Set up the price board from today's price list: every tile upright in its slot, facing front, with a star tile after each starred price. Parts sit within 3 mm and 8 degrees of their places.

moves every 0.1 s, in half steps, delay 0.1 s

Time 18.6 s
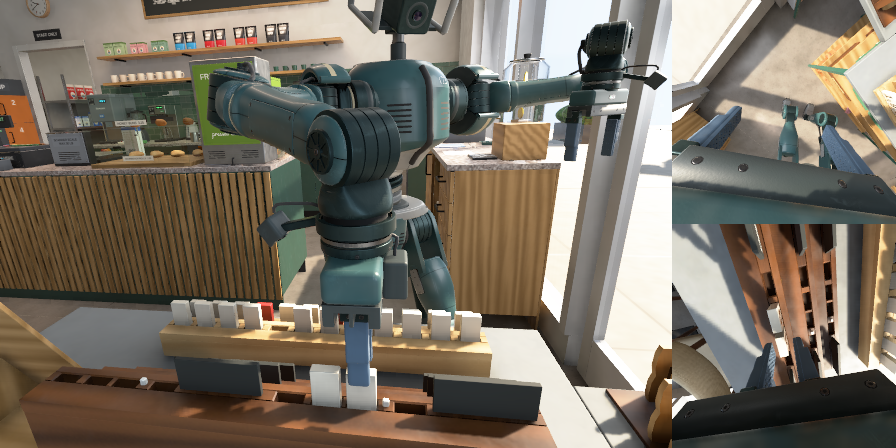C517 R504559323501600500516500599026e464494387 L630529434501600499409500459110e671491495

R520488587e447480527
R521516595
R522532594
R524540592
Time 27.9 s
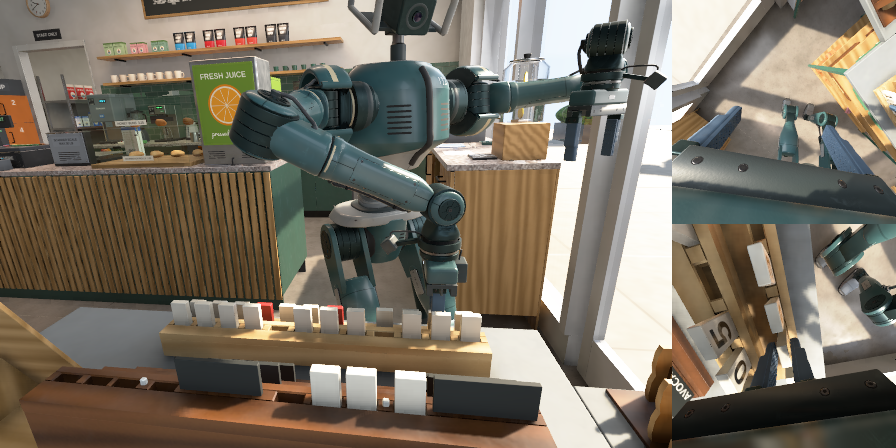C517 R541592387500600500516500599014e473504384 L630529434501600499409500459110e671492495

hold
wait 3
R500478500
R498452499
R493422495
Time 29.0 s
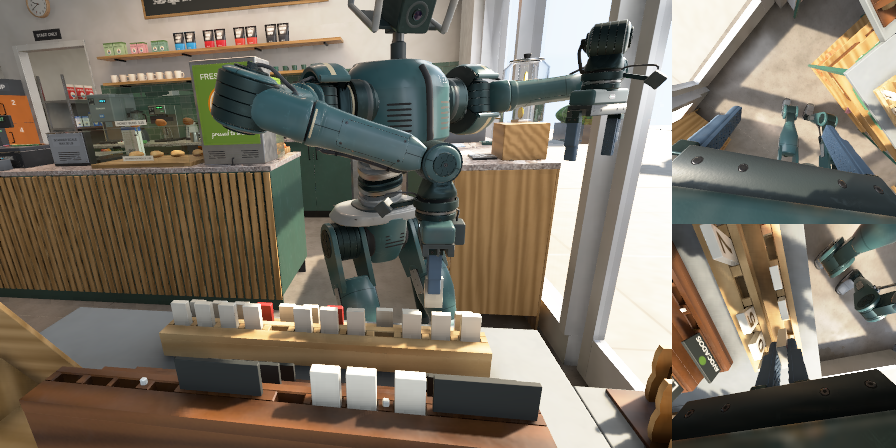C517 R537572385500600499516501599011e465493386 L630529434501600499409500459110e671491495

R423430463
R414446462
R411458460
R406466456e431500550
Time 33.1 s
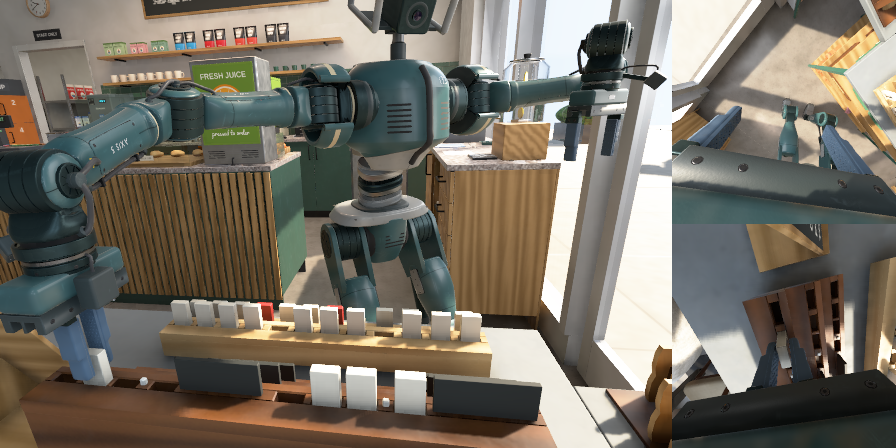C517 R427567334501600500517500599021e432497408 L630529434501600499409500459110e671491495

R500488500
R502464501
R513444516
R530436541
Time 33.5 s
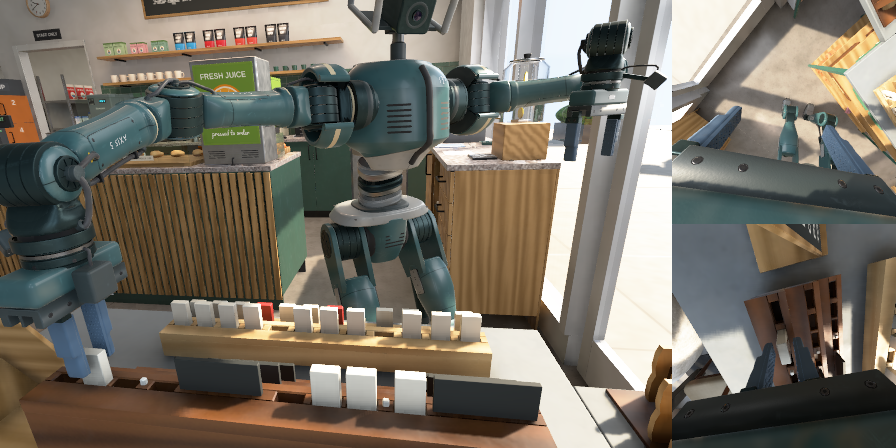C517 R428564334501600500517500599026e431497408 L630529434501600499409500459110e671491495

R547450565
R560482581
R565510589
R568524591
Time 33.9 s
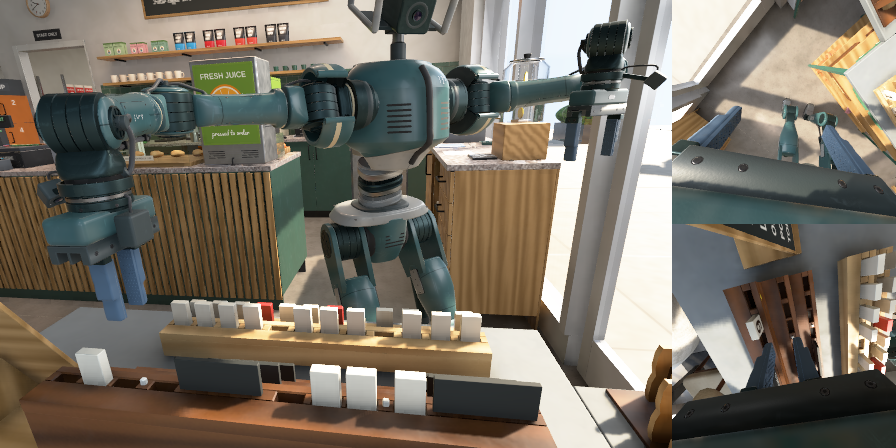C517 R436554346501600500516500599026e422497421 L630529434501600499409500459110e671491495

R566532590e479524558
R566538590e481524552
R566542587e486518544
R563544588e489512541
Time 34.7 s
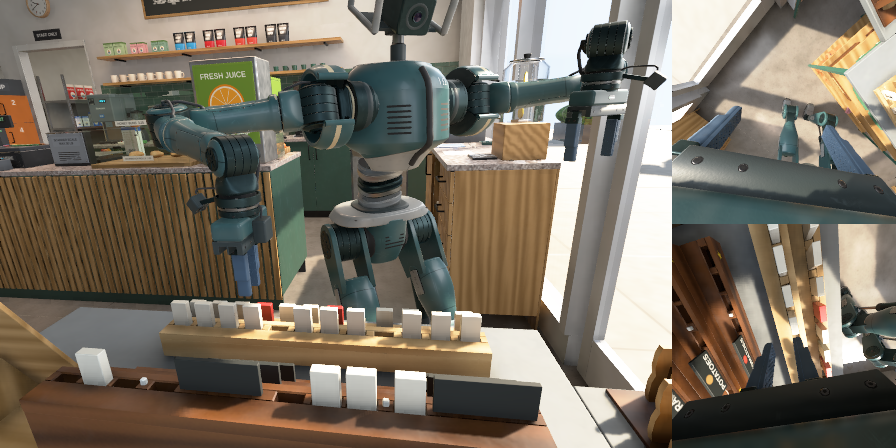C517 R463570384500600500517500599026e415504441 L630529434501600499409500459110e671492495

R546554564e503494492
R529548542e505490482
R514534522e503484482
R506516509e501492491
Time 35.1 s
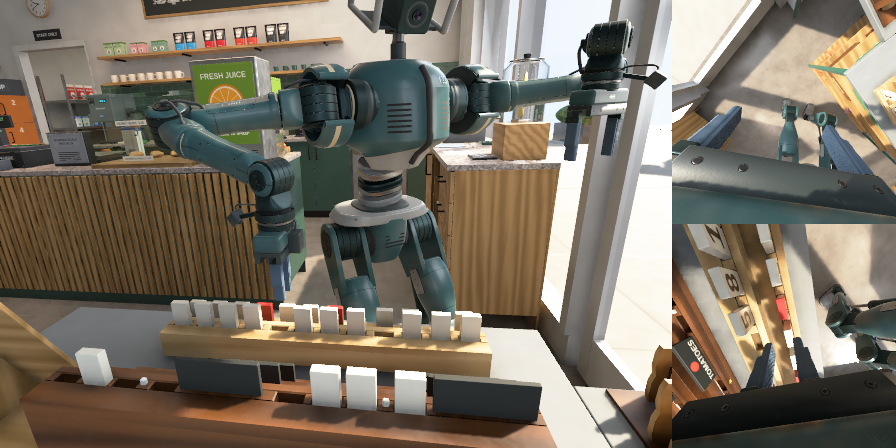C517 R473582398500600500517500599026e415502439 L630529434501600499409500459110e671492495

R502502501
hold
hold
R498512499
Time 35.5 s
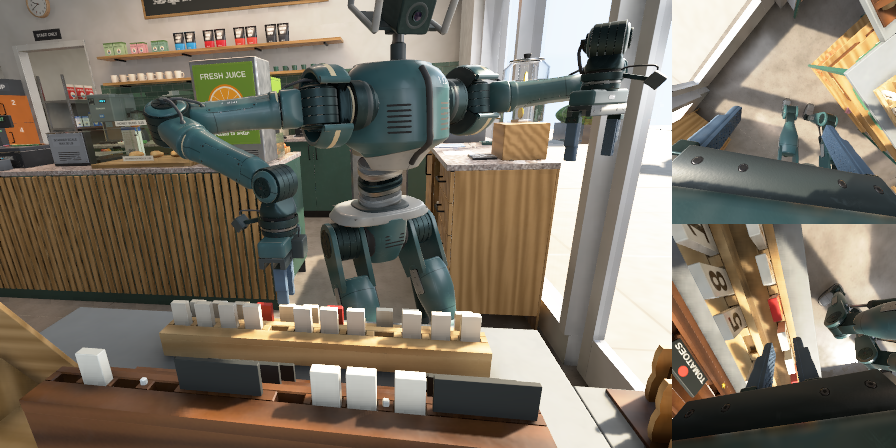C517 R473583399500600500517500599026e415502439 L630529434501600499409500459110e671492495

R498524499
R498532499
R497534500500500503500
R500530500
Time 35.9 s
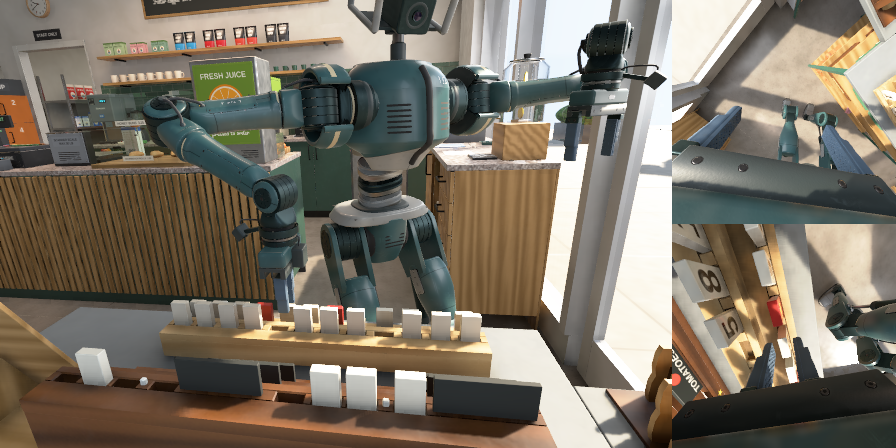C517 R473588398500600500517500599026e416501437 L630529434501600499409500459110e671492495

R500524500500498500474
R500514500
hold
hold
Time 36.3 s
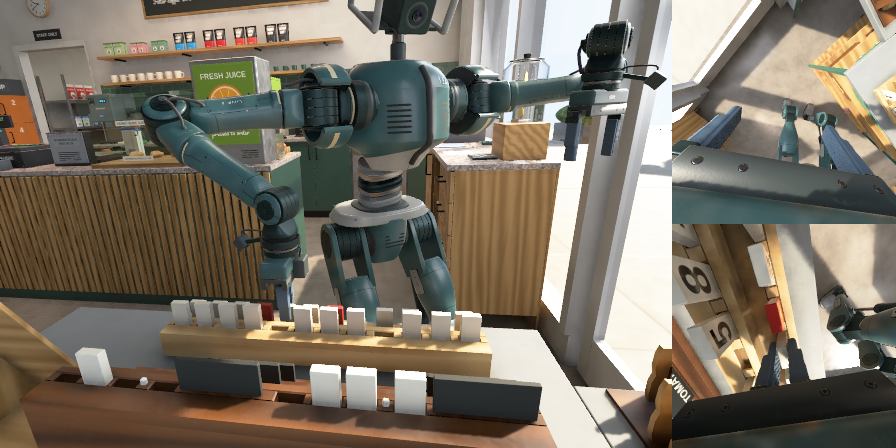C517 R473593398499600500516500599011e417501433 L630529434501600499409500459110e671492495

hold
R500480500e494494508
R498456499
R496430492
R491412482
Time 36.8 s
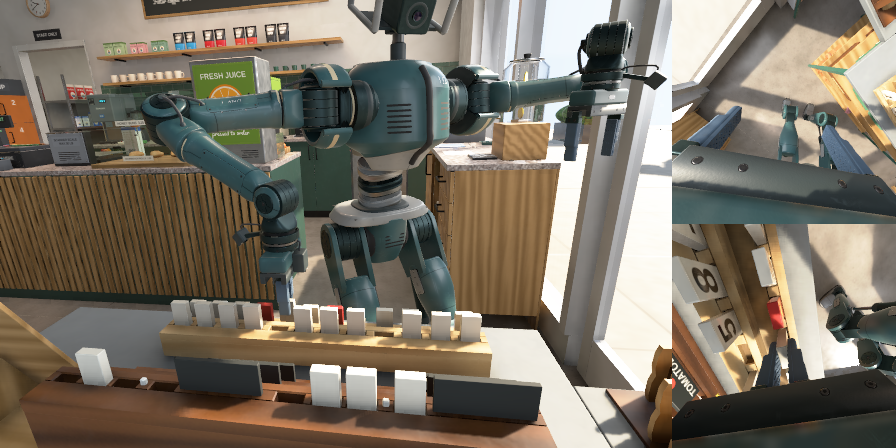C517 R472588398499600500516500599011e416500436 L630529434501600499409500459110e671492495

R481410467
R474418453
R466428437500502500500
R460438428
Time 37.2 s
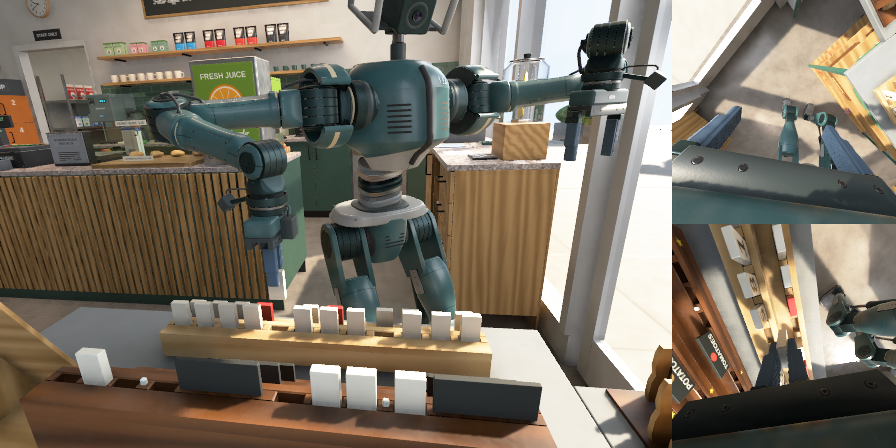C517 R469570392500600500516500599011e414500442 L630529434501600499409500459110e671492495

R454450422
R453460416
R453468414
R451474412
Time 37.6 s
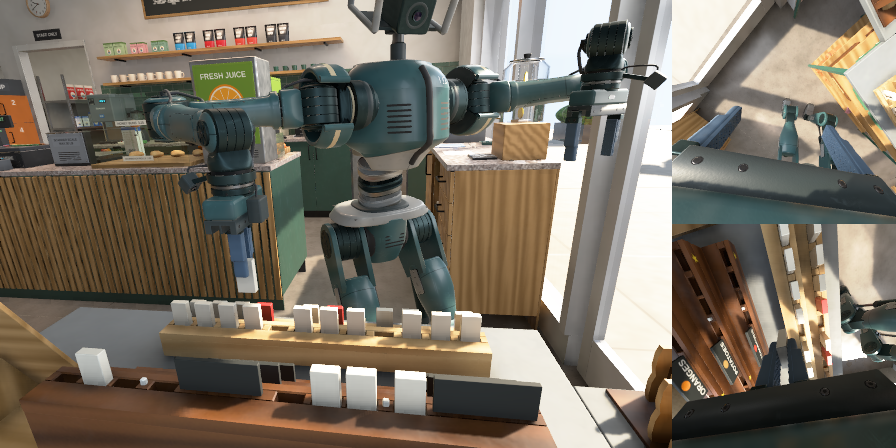C517 R460558376500600501516499599011e416500437 L630529434501600499409500459110e671492495

R449476413
R448480410
R450482411
R450484411
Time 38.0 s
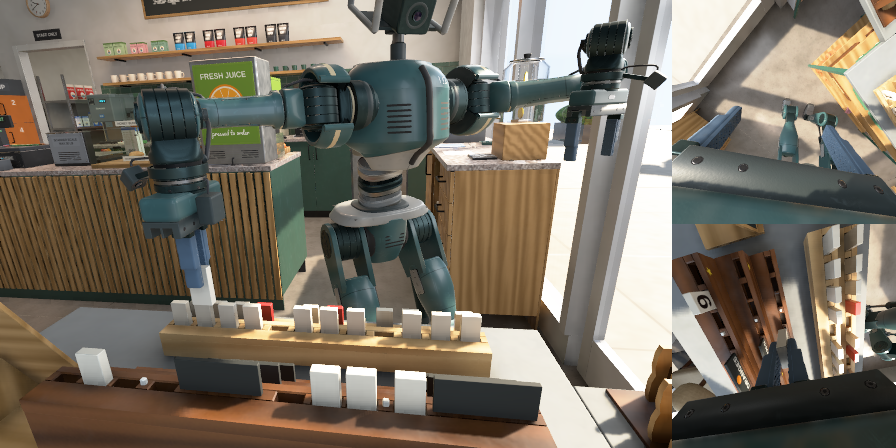C517 R450553357501600501516499599011e420498426 L630529434501600499409500459110e671492495

R450486414
R454490419e542484439 Le498500499
R463500438
R475504456
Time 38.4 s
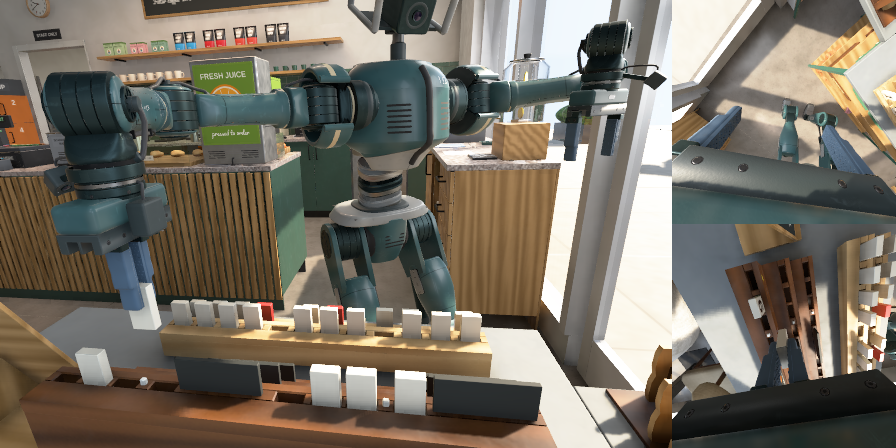C517 R440550338501600501516499599011e428496413 L630529434501600499409500459110e671492495

R485508480
R495504494
hold
R500500500
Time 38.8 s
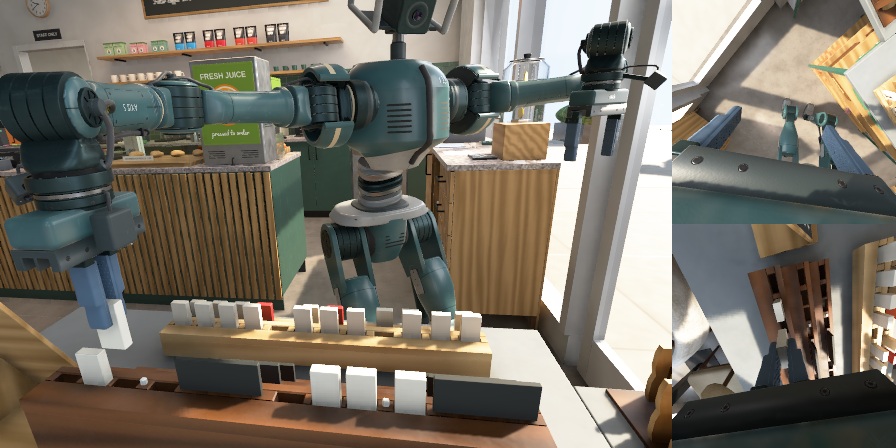C517 R437551333501600500516500599011e432495408 L630529434501600499409500459110e671492495

R500502500
R498518499
R497536500
R497550500501500498500
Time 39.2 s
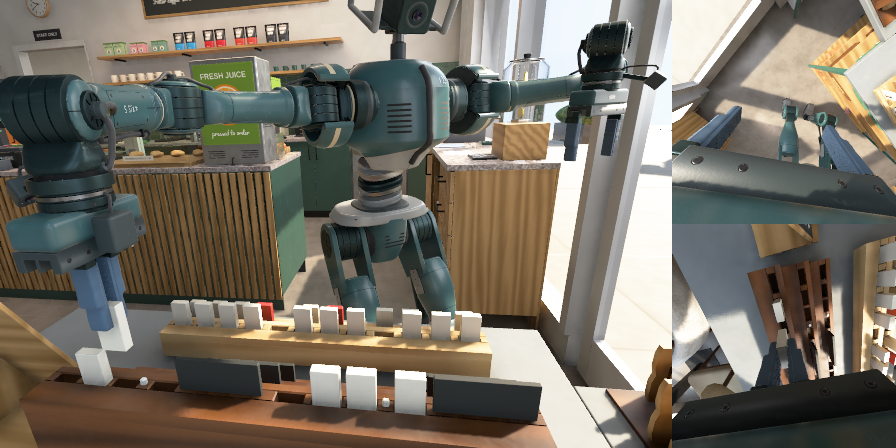C517 R437552332500600500516500599011e432496408 L630529434501600499409500459110e671492495

R500554500
R500546500
R500534500
R500526500
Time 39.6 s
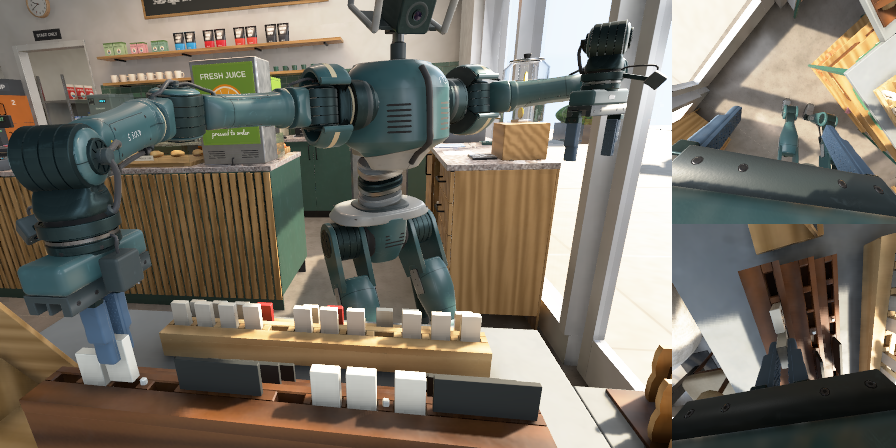C517 R436563332501600500516499599011e433498407 L630529434501600499409500459110e671492495

R500522500
R500514500
hold
hold
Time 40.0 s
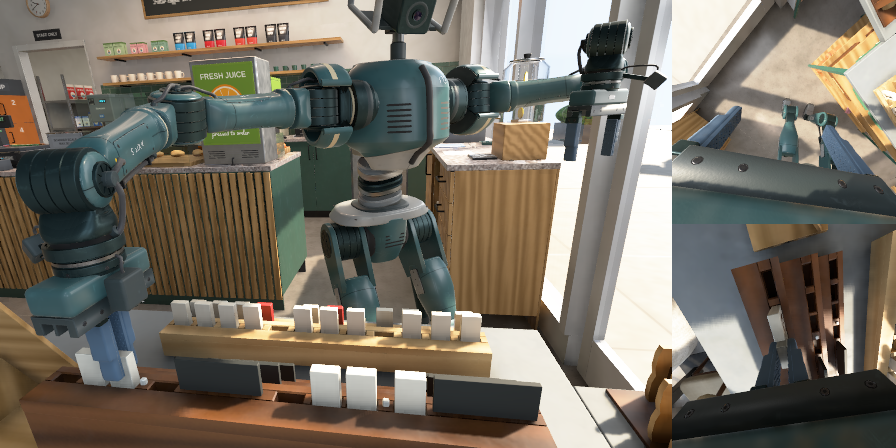C517 R436567332501600500517500599011e433499407 L630529434501600499409500459110e671492495

R499500502500500500515
hold
R500500500
hold
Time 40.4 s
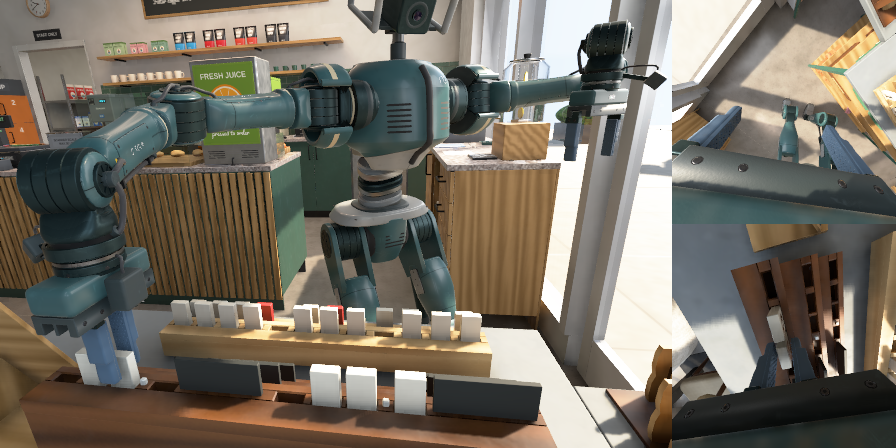C517 R436567333501600500517500599026e433499407 L630529434501600499409500459110e671492495

hold
hold
R500488500
R500468500
R509448511
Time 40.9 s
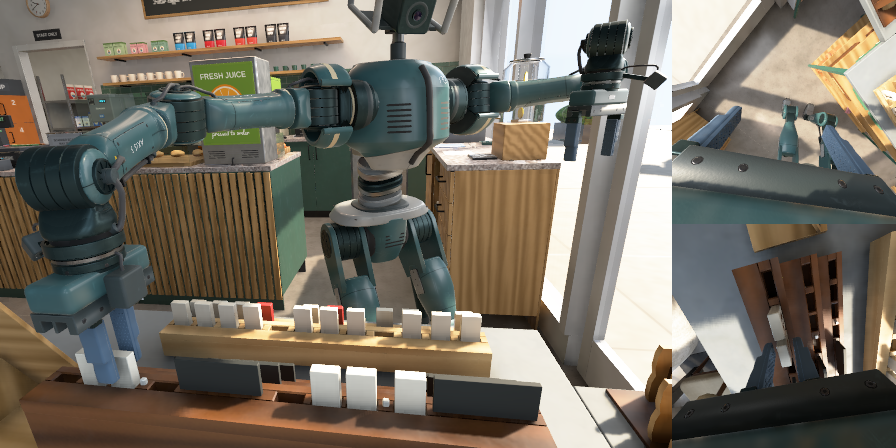C517 R436566333501600500516499599026e433499407 L630529434501600499409500459110e671492495

R524436532
R541444553
R556470571
R563496581
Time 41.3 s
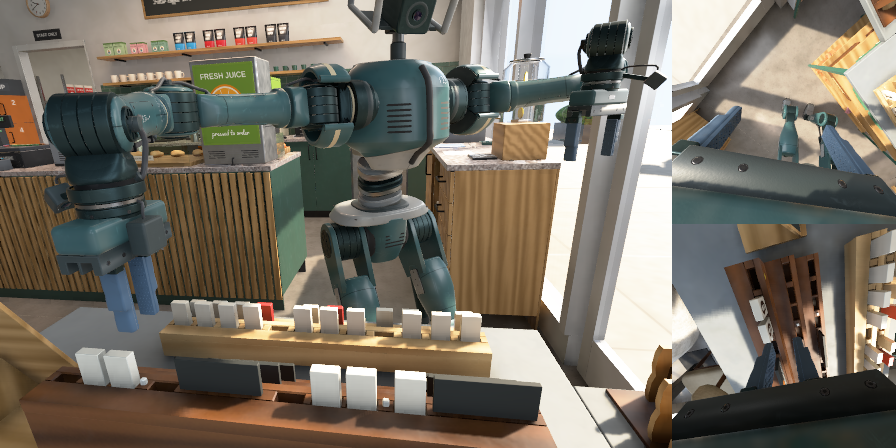C517 R442554341501600500516500599026e428497413 L630529434501600499409500459110e671492495

R563512581
R562522582
R565528582
R565532582
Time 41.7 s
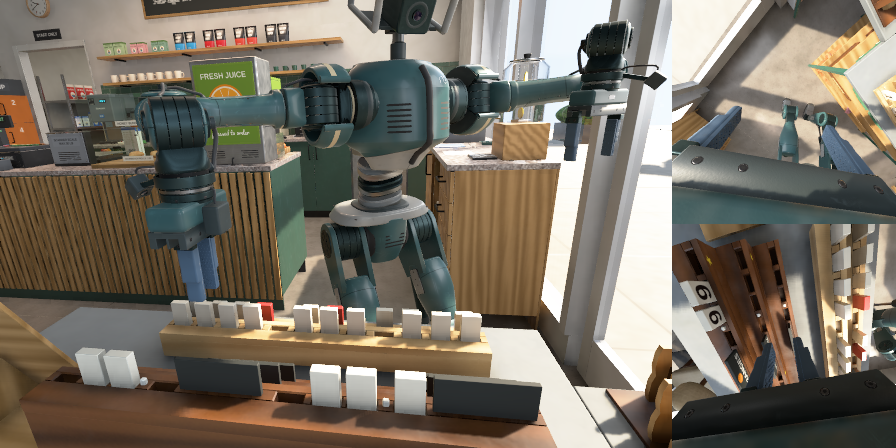C517 R457557360500600500516500599026e420498426 L630529434501600499409500459110e671492495

R563534581
R562536580e493508524
R560538578e496508517
R560542578e499504509
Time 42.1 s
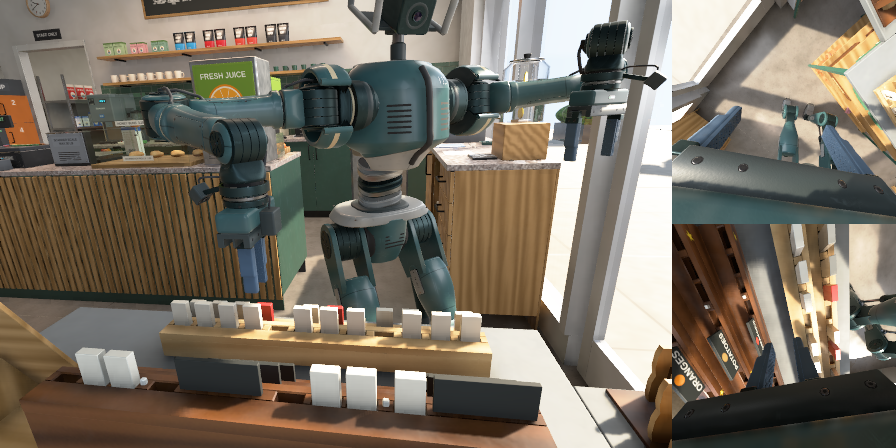C517 R468564375500600500517500599026e418499430 L630529434501600499409500459110e671492495

R558544574e503500500
R555552572e505500489
R550558564e510502478
R539558549
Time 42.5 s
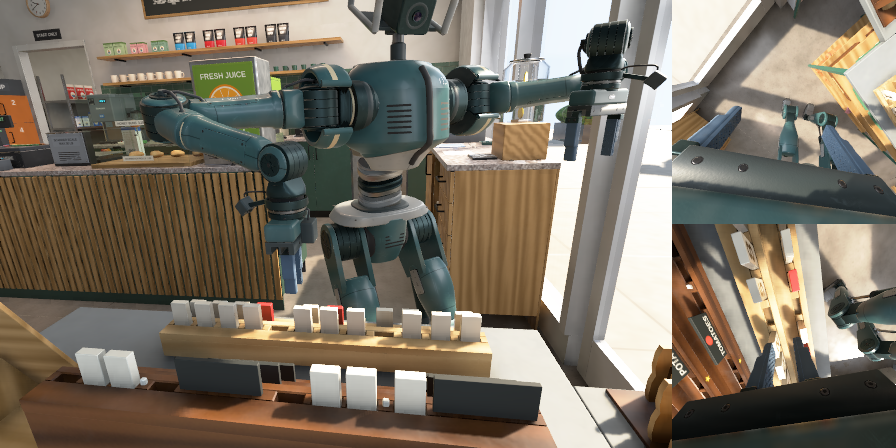C517 R480574391500600500517500599026e418499430 L630529434501600499409500459110e671492495

R522548528
R508532513
R502516504
hold
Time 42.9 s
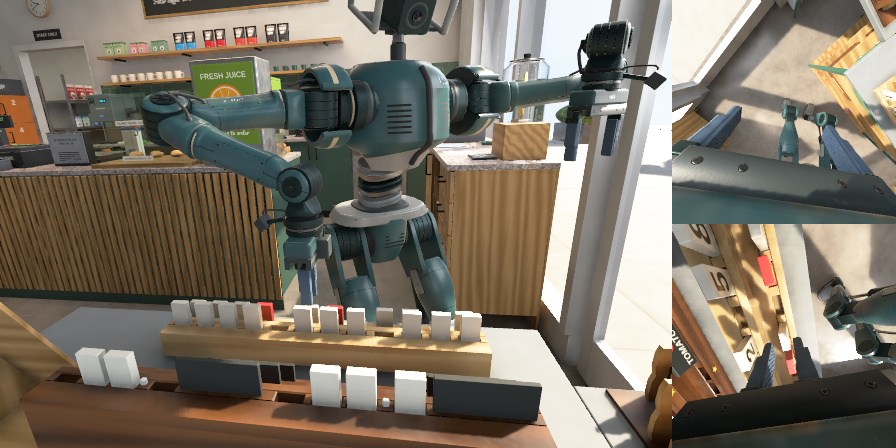C517 R484583397500600500517500599026e420500426 L630529434501600499409500459110e671492495

hold
hold
R500510500
R500522500499498502500
R500530500
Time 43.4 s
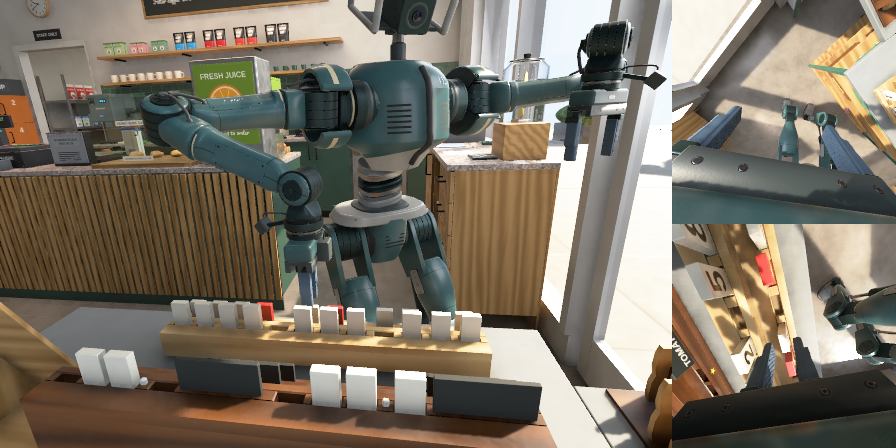C517 R484585397500600500517500599026e420500425 L630529434501600499409500459110e671492495

R500534500
R500530500
R500522500500500500474
R500512500
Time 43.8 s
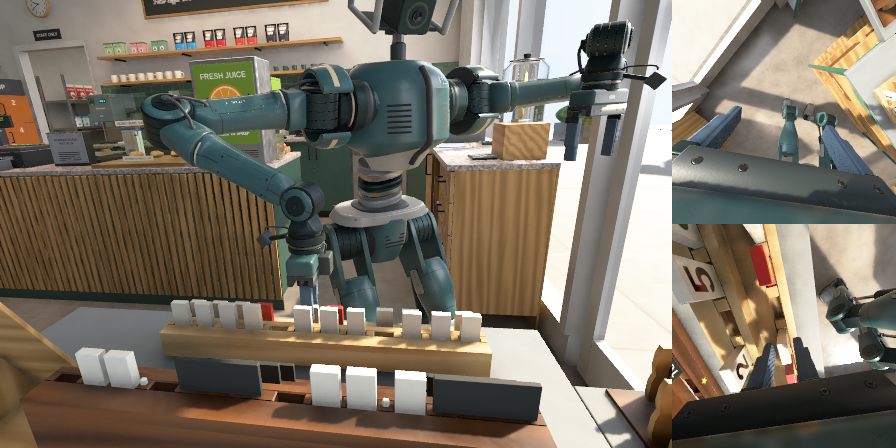C517 R484592397499600500516500599025e422501422 L630529434501600499409500459110e671492495

hold
hold
hold
R500480500
R500456497
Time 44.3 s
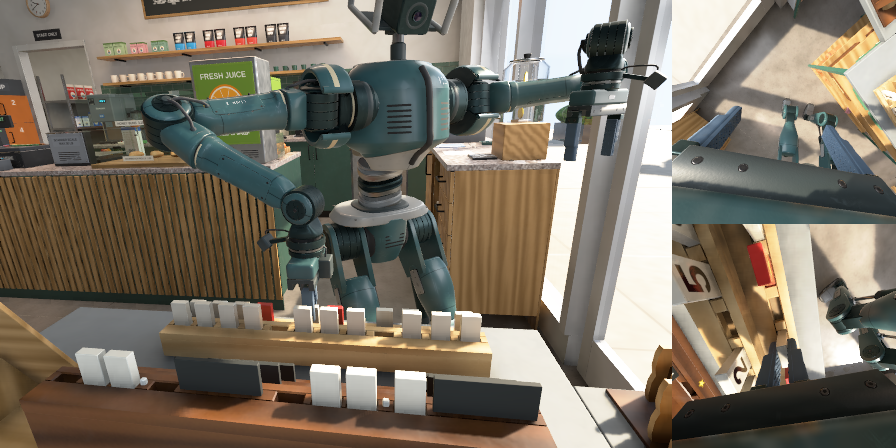C517 R484592397499600500516500599011e423502421 L630529434501600499409500459110e671492495

R497428491
R490414483
R481410467
R473416452
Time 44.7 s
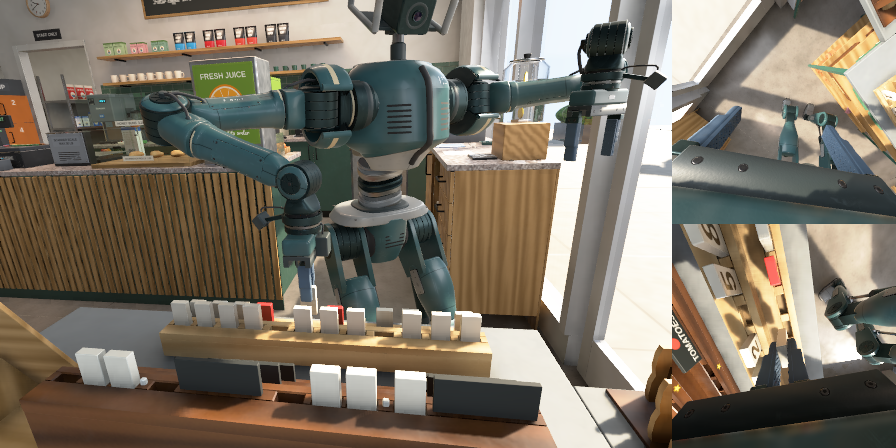C517 R483579395500600500516500599011e419500427 L630529434501600499409500459110e671492495

R466426437
R462440429
R456450420
R453460416
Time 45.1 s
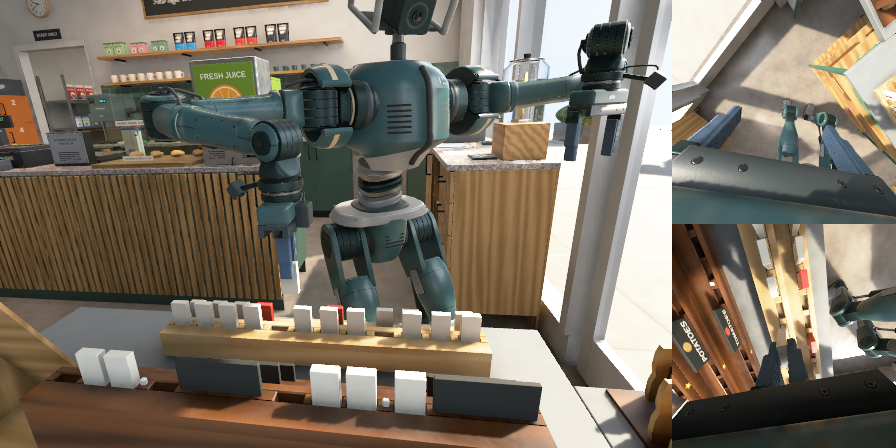C517 R475561380500600500516500599011e419499429 L630529434501600499409500459110e671492495

R452468415500502500500
R451474412
R450478411
R450480411
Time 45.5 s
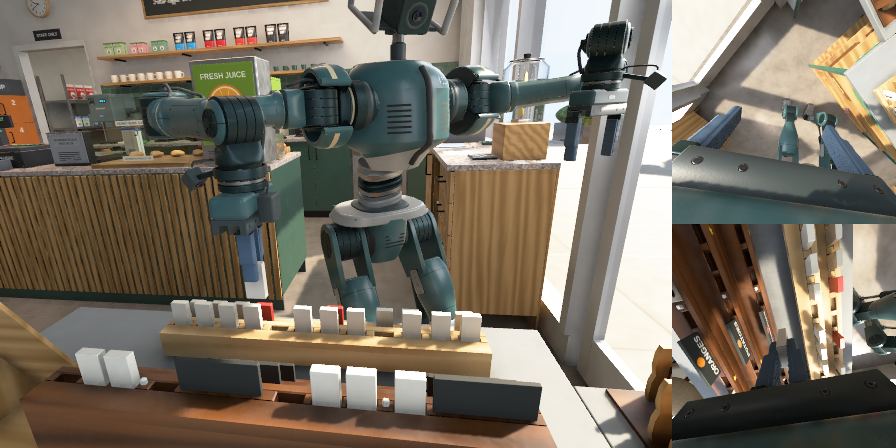C517 R467555364500600501516499599011e421498424 L630529434501600499409500459110e671492495

R450482411e526488455 Le499500502
R451482410e533486452
R451486410e540486450
R452494418e542490447
